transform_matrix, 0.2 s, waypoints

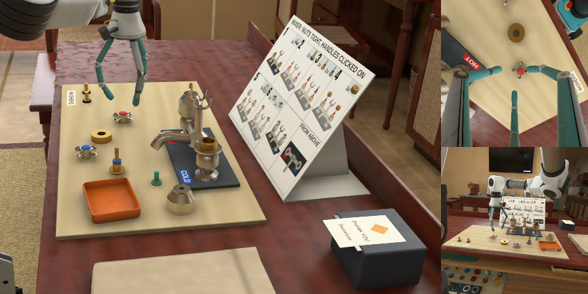R 543 -85 86, 1 0 -100, -24 97 -1, 69, tips 0 -40 199, 34 19 200, -38 22 200. Base. Camera 298 -1375 626, 31 83 -45, 94 -33 6
matrix: -0.971 -0.241 0.006 0.543 -0.241 0.971 -0.004 -0.085 -0.005 -0.005 -1.000 0.086; gripper: 0.069; thumb: 0.000 -0.040 0.199; index: 0.034 0.019 0.200; middle: -0.038 0.022 0.200
base: 0.000 0.000 0.000

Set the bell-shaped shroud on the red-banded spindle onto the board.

matrix: -0.948 -0.317 0.005 0.576 -0.317 0.948 -0.001 -0.117 -0.004 -0.003 -1.000 0.133; gripper: 0.066; thumb: 0.000 -0.039 0.199; index: 0.032 0.018 0.200; middle: -0.035 0.020 0.200
